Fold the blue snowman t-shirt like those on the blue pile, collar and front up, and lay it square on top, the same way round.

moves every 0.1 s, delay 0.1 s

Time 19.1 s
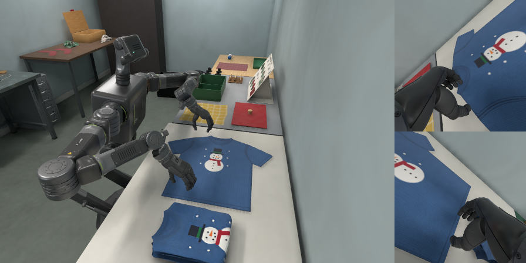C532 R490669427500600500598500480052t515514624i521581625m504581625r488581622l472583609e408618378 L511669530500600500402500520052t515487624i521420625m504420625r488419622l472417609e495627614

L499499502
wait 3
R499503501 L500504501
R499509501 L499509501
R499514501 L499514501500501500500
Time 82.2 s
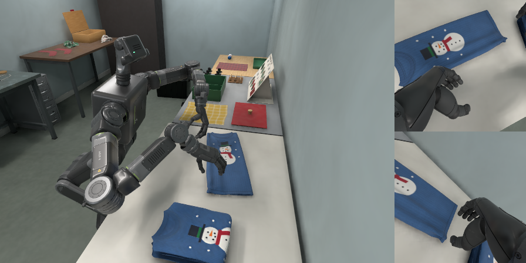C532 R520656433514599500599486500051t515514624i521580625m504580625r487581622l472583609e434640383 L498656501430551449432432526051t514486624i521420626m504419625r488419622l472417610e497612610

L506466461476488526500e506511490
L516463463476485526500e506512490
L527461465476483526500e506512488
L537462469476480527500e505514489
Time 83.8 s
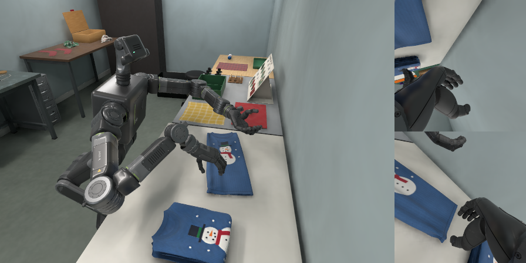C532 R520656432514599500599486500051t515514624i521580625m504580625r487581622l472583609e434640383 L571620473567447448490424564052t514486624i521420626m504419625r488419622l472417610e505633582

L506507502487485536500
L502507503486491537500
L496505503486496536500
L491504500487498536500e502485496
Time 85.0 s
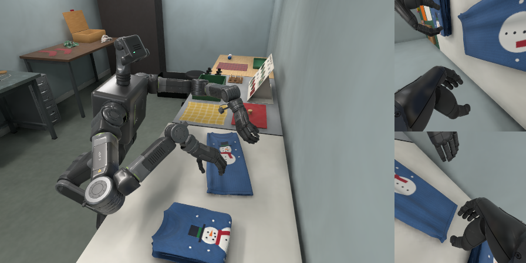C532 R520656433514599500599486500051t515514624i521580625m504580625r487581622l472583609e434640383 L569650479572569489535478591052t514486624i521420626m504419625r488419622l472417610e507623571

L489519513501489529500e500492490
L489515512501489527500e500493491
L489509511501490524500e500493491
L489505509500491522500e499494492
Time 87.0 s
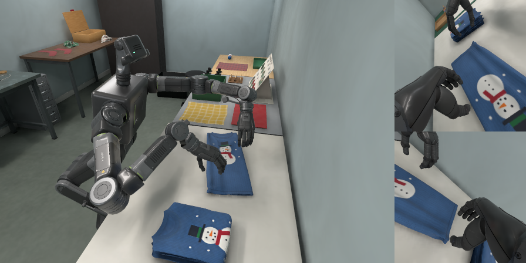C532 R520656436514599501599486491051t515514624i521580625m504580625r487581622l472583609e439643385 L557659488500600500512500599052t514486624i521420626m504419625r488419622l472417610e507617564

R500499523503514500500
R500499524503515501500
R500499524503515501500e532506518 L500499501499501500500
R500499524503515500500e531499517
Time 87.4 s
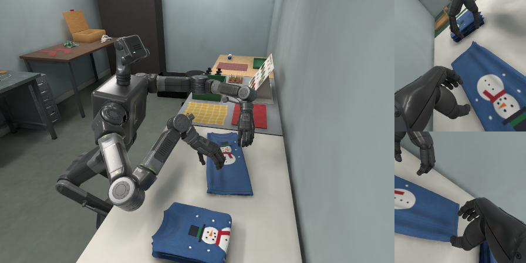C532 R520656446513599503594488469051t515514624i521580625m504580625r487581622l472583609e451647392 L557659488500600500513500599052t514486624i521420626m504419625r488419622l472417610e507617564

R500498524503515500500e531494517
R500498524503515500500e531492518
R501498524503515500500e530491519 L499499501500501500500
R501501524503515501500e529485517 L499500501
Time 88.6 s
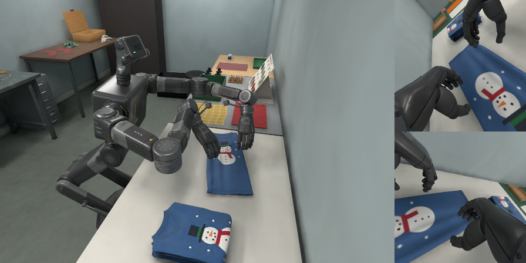C532 R521664474515599507557498418051t515514624i521580625m504580625r487581622l472583609e482621414 L557665488500600500515500599052t514486624i521420626m504419625r488419622l472417610e507620563

R500512523503516500500e518490529 L499511501
R500512523503516500500e516493529 L499511501
R500513524503515500500e515497529 L499511501
R500513521503513500500e512497525 L499510501
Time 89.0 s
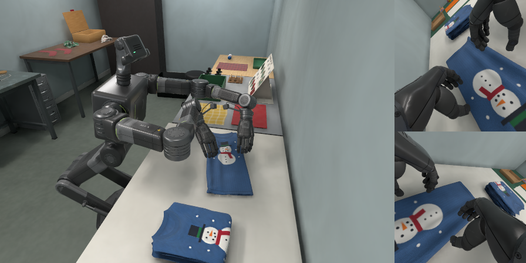C532 R521668482516598508540501408051t515514624i521580625m504580625r487581622l472583609e488618426 L558669488500600500516500599052t514486624i521420626m504419625r488419622l472417610e507623562

R500513518503511500500e509496521 L499511500
R500511513503508500500e506496516 L499509500500501500500
R500510509502506500500e504497512 L498508500
R499509504e502497506 L498508501
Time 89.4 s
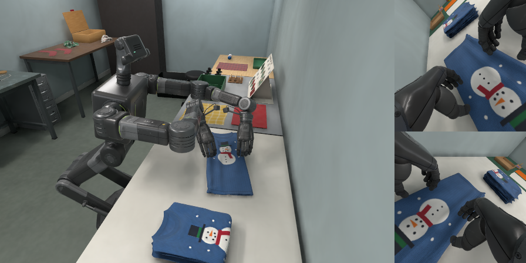C532 R522674488517598509528504404051t515514624i521580625m504580625r487581622l472583609e491616433 L557674488500600500517500599052t514486624i521420626m504419625r488419622l472417610e506625562

R500506502e501496504 L499506501
R499505501e501495502 L499504501
R499503500e501494503 L499502500
L499501501
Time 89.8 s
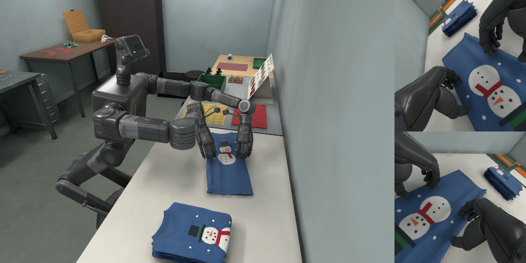C532 R522676488517598509527504404051t515514624i521580625m504580625r487581622l472583609e492614434 L557676488500600500517500599052t514486624i521420626m504419625r488419622l472417610e506626562

hold
hold
hold
R499502501498500500500e501498504 L499501500
R498504501497500499500e502495508 L499504500
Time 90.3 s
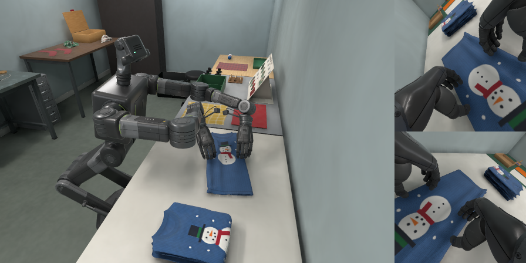C532 R522677488517598508528503404051t515514624i521580625m504581625r487581622l472583609e492613434 L558676488500600500517500599052t514486624i521420626m504419625r488419622l472417610e506627562

R498506502496500499500e503494511 L498506500
R498507501495500499500e503495512 L498507500
R499506501495500499500e503495512 L499506500
R499505501496500498500e502493510 L499505500
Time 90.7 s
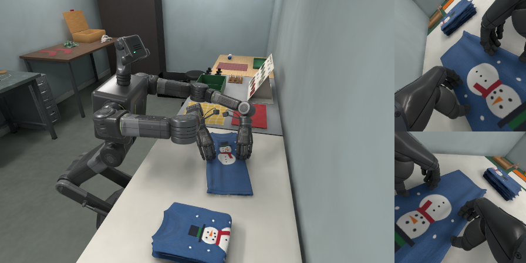C532 R521679488518598503528498404051t515514624i521580625m504580625r487581622l472583609e493611439 L558679488500600500517500599052t514486624i521420626m504419625r488419622l472417610e506628561

R498503501 L498503500
L498500500
hold
hold
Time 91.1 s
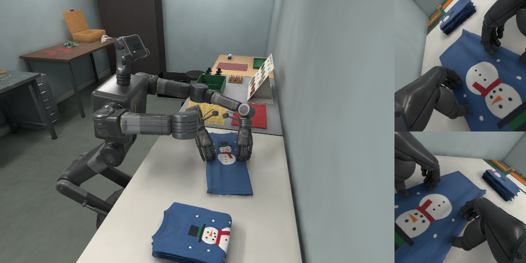C532 R521681488520598501528495404052t515513624i521580625m504580625r487581622l472583609e493610441 L557681488500600500517500599052t514486624i521420626m504419625r488419622l472417610e506629561

Rt501499500
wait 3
R499500500 L499500500
R500501500 L499501500
R500501500 L498503500
R500501500 L499503501
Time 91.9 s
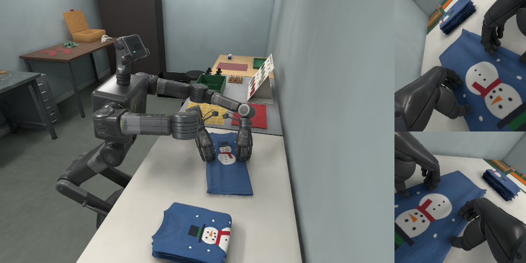C532 R522681488520598501528495404052t516513624i521580625m504580625r487581622l472583609e493610441 L557681488500600500517500599052t514486624i521420626m504419625r488419622l472417610e506629561

R499501500t499499500 L499503501
R499501500 L499502501t501501500
R499501500 L498502500
L499502500
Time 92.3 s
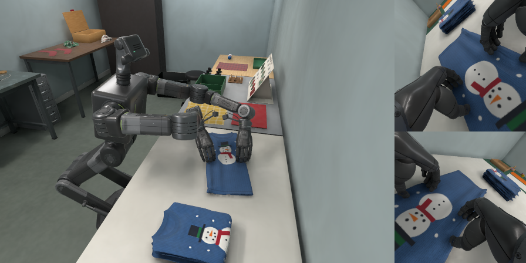C532 R522682488520598501528495404052t516513624i521580625m504580625r487581622l472583609e493611441 L557682488500600500517500599051t515486624i521420626m504420625r488419622l472417610e506630561

hold
R500500500
Rt499500500 L499502501500500500500
Li499499499
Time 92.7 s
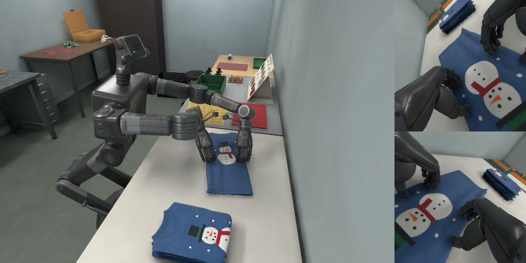C532 R522682488520598501528495404052t515513624i521580625m504580625r487581622l472583609e493611441 L557682488500600500517500599051t515486624i521420626m504420625r488419622l472417610e506630560

Rt498500500
hold
Rm501500500 Li500499500
Lt500502500
R499500500t499502500i500498500m500498500r500498500l500498500 Lt500499500i500501501m500502500r500502500l501502500
Rt500508500i500496500r500494500l500494500 Lt500493500i500503501r500506500l501506500
R499501500t501516498i500492500m500496500 Lt501485499i500507500m500504500
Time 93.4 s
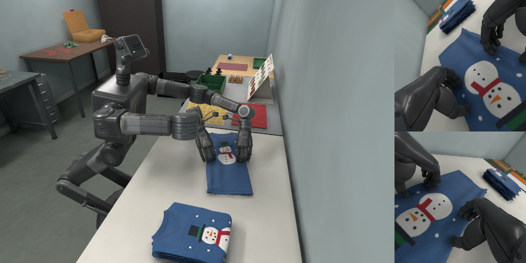C532 R522682488520598501528495404046t515517624i521578625m504579625r487577622l472579609e493611441 L557682488500600499517501599048t515484624i521421625m504421625r488423622l473421610e506630560

R500502500t501521496i500490499m500494499r500495500l500495500 L498503501t501480497i500510499m500505499r500505500l500504500
Rt501513497r500495500l500496500 Lt501486498m500505500r500504500l500504500
Rt500504500m500495500r500494500l500494500 L499502501t500495499m500505500r500506500l500506500
Rt499496502r500494500l500495500 Lt500502501r500506500l500507500
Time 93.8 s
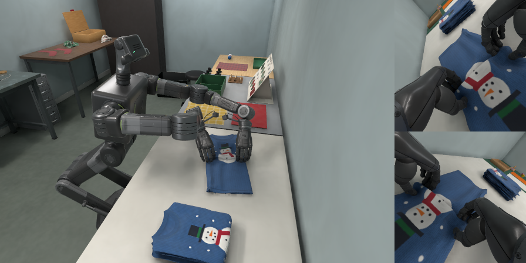C532 R522682488520598501528495404024t516532622i521569624m504574624r488572622l472574609e493611441 L557683488500600499517501599026t516469622i521429625m504427624r488428622l473426610e506630561

R499501501t499495502i500500501m500497501l500496500 L499503501t500504501i500502500r500505500
Rr500496500l500497500 Lt499504501m500501500r500503500l500503500
R499502501t500497501l500497500 Lt499504501r500502500l500502500
R500502501m500499500r500497500 Li500500501m500501501
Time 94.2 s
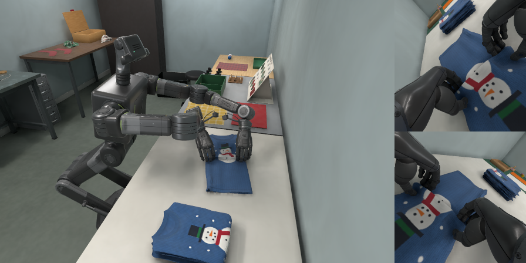C532 R522682488520598500528495404026t516529623i521569625m504571625r488567622l472568609e493611441 L557683488500600499517501599027t515472623i521430625m504429624r488433622l473431610e506630560

Rt500495501i500502500m500501500r500501500l500501500 Lt500505501i500499501m500499501r500498500l500498500
Rt499491501i500505500m500504501r500506500l500507500 Lt500509501i500496501m500497501r500493500l500493500
Rt499489501i500507500m500506501r500510500l500511500 Lt500510501i500494500m500495500r500490500l500490500
Rt499489501m500506501r500510500 Lt500510500i500493500m500495500
Rt499490501m499505501r500508500 Lt500508500i500493500m500495500
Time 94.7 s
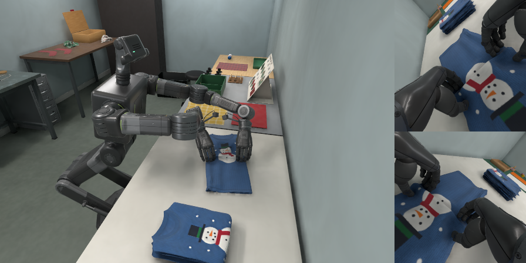C532 R522682488520598501528495404039t516521624i521576625m504575625r488576622l472579610e493611441 L557683488500600499516501599040t515480624i521426625m504425625r488424622l473422610e506630560

Rt499491500m499504500 L499503501t500507501m500496501
Rt499492500m499503501r500503500 Li501495501
Rt499495500i500499500m500501501r500499500l501498500 Lt500500501i500500501m500500501r500502500l500501500
Rt499504500r500495500l501496500 Lt500492499i500503500m500501500r500505500l500505500
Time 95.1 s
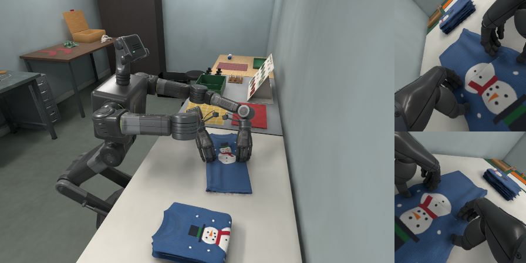C532 R522682488520598501528495404044t516517624i521576625m504577625r488579622l472579609e493611441 L557682488500600499517501599046t515484625i521423625m504423625r488423622l473422610e506630560

R499502500t500514499i500494500m500497500r500493500l500495500 L499503501t501483497i500508499m500504499
Rt501523496i500490499m500495499 Lt502476495i500512498m500506499r500504500
Rt502527492i500487497m500493498r500496500l500498500 Lt502479495i500512498m500507499r500503500l500503500
Rt501519495i500490498m500492499r500495500l500496500 Lt501488497m500505500r500504500l500504500
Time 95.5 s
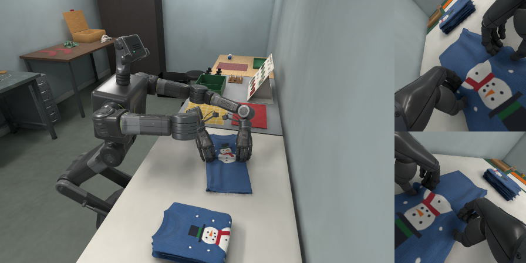C532 R522683488520598500528495404017t517537621i521566624m504572624r488572622l472574609e493611441 L557683488500600499517501599017t516462621i521432624m504429624r488429622l472427610e506630560

Rt500507498i500495499r500495500l500495500 L499502501t500498499m500503500r500504500l500505500
R499501501500500500500t499496503i500500501m500498501r500497500l500497500 Lt499505502i500501500m500500501r500502500l500502500
Rt498486504i500505501m500501501r500501500l500501500 L499503501t499512503i500497501m500498501r500499500l500498500
R499502501t498480505i500507502m500503502r500503500l500504500 Lt499516504i500494502m500497502r500496500l500496500
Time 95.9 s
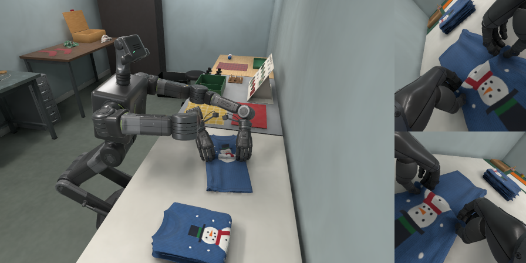C532 R522683488520598500528494404012t516539621i521564624m504569624r488568621l472570610e493611441 L557683488500600499517501599016t516464621i521435624m504432624r488432622l472430610e506630560

Rt499483503i500507501r500504500 Lt499514503
Rt499487502i500504501 Lt499512502i500494501m500497501
Rt499490501m500503501 Lt499509501i500494501m500497501
Rt499492501r500502500 Lt500508501i500494501m500497501
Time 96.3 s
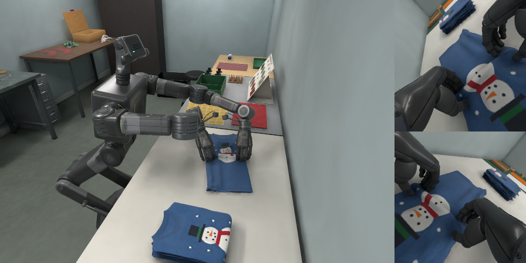C532 R522682488520598500528495404032t516524624i521571625m504570625r488572621l472574610e493611441 L557682488500600499517501599033t515478624i521430625m504430625r488428622l472427610e506630560

Rt499497501m500502501r500498500l500498500 Lt500503501i500497501m500498501r500502500l500502500
Rt500507499i500496499m500499500r500494500l500494500 L499504501t501492499i500502500m500501500r500506500l500506500
Rt501516497i500492498m500497500 L499503501t502481496i500508498m500504499
R500502500t501523494i499488497m500495499 Lt503473492i500512497m500506498
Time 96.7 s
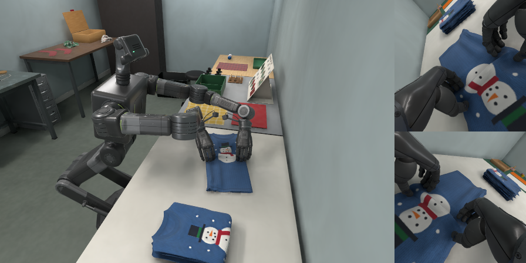C532 R522682488520598500528495404024t516529623i521567625m504569624r488568621l472569610e493611441 L557682488500600499517501599026t515472623i521432625m504431625r488433622l472432610e506630560

Rt501522493i499489497m500494499r500497500l501498500 Lt502476492i500513497m500507498r500502500
Rt501515494i500491498m500494499r500497500l501497500 Lm500505499r500503500l500502500
Rt501507498i500494499r500496500l500496500 Lt501492498m500504500r500503500l500503500
R499502501t500505499m500496500 L499503502i499508498r500503500l500504500
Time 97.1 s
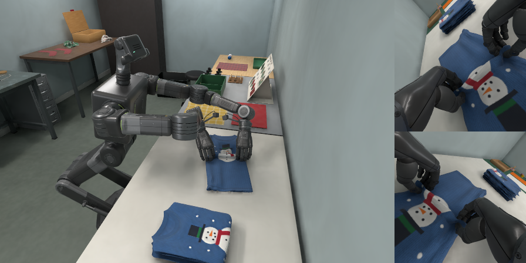C532 R522683488520598500528495404004t517544619i521561624m504564623r488564621l473565610e493611441 L557683488500600499517501599006t516458620i521438624m504436623r488436622l472434610e506630560

Rt500502500i500496499r500497500l500497500 Lt500495499i499506499r500503500
Rt499499501i500497500m500498501r500497501l500497500 L499503501t500499500i500505499m500502500r500503500l500503500
Rt499497502i500498500r500497501 Lt500500501i500504500r500503500
Rt499496502i500499500r500497500l500498500 Lt500501501i500503500m500501501
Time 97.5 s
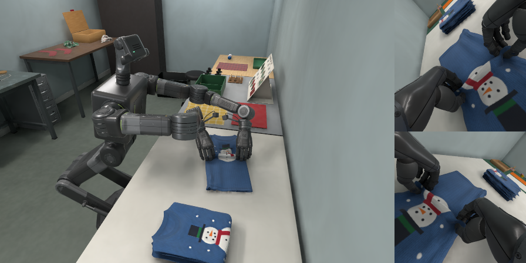C532 R522682488520598500528494404005t517541621i521560624m504562624r488561622l472562610e493611441 L557683488500600499517501599006t516460621i521439624m504438624r488440622l472438610e506630560

Rt499499501i500498500r500497500l500498500 Lt500498499i500504499m500502500l500501500
Rt500504499i500496499m500497500 Lt501489496i500508497m500504499r500502500l500502500
Rt500508497i500494498 Lt501486495i499510497m500505499
Rt501516493i499490496m500494498r500498500l500499500 Lt503479490i499514495m501507498
Rt502519491i499488496m500494498 Lt503478490i499515495
Rt502522489i499486495m500493498 Lt503477489i499516495m500507498r500501500l500501500
Rt502523489r500498500l500499500
Rm500493498 Lt503477488i499517494m500508497r500502500l500502500
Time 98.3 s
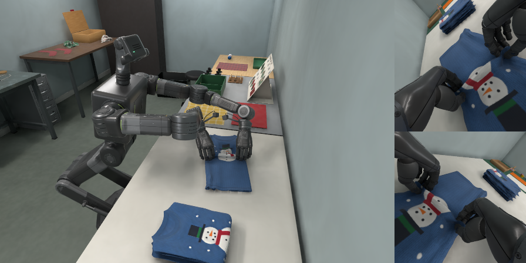C532 R522682488520598500528494404001t516543622i520559624m504559624r488557622l472559610e493611441 L557683488500600499517501599003t515458622i520440625m504441624r488443622l472441610e506630560

Rt503523488i500484494r500498500l500498500 Lt503476488i500518493r500502500l501502500
Rt503524488m500492497r500498500 Lm501508497r500502500
R499502501r500498500
Ri499483494r500498500l500499500 L499503501t503475488
Rm501492497r500498500 Lr500501499l500501500
Rt502525487r500498500l500499500 Lm500508497
Ri498482493r500498500l501499500 Li498519493r500502499
Rm500492497r500498500 Lt503475487
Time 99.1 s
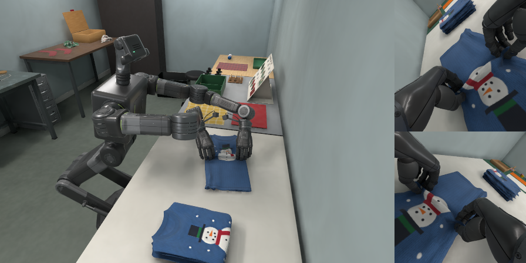C532 R522682488520598500528494404001t517542622i521559625m505558624r488555622l472556610e493611441 L557682488500600499517501599003t516458622i522440625m504441625r488445622l473444610e506630560

Rl500499500 Lm500509496
Lt503474487l500501500
Rt503526487m500492497
hold
R498502501r500498500 L500502502
R498500501m501491497e500495501 L500499502501501500500
R498496502l500499500e500490503 L501496503
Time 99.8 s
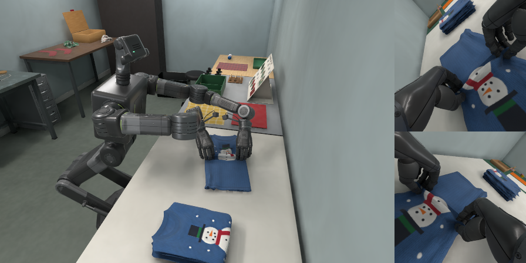C532 R522682488520598500528495404001t516543622i519559625m504557625r487554622l472555610e493610441 L557682488500600500517500599002t516458622i520440625m503442625r488445621l473445610e506630560

R498492503i500481492e500488506 L500492504r500502500
R498487504e499487504 L499487505
R498483505t503527486e498486502 L498482505
R498480505e498485504 L498480505
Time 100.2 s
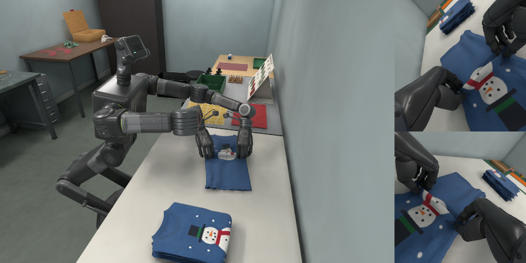C532 R522679489520598500528495404000t516543622i518559625m505557625r487553622l472554610e493605443 L558679489500600500518500598002t516458622i520440625m503442625r487446622l473445610e506628562

R498479506e497479506 L498478506i500520493
R499478506m500491496e496476506 L499478506
R499476506 L499476506i499520492m501509496l500501500
R498476505i502480492e496483505 L498477507t503473486m501510496
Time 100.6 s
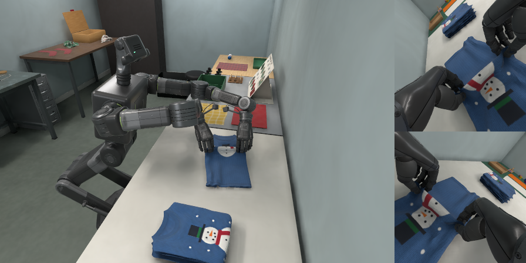C532 R521670492520598500528495404000t516543622i518559625m504557625r488553622l472554610e491597445 L557670492500600500517500598002t517458622i523441626m503442625r487446622l473445610e507624565

R498476505e494477506 L497476506
R498477505e492475506 L498477506
R498477505r500499499 L498476506t503472486r500502500
R498477506 L497477506
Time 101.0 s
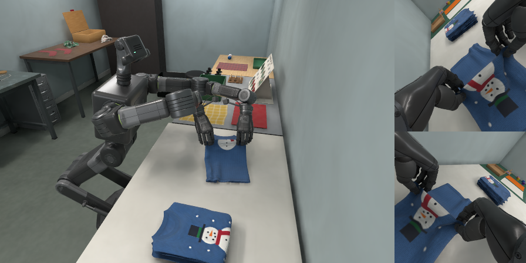C532 R521662493520598500528495404000t516543622i519559626m504557625r487553622l472554610e489588447 L557662494500600500518500598002t516459622i522441626m503442625r487446622l473446610e507619568

R498477505e494485503 L498476504
R498476505e491479505 L498477505i498520492l500501500
R498476505e490478505 L498476505
R498477506e492483506 L497477506
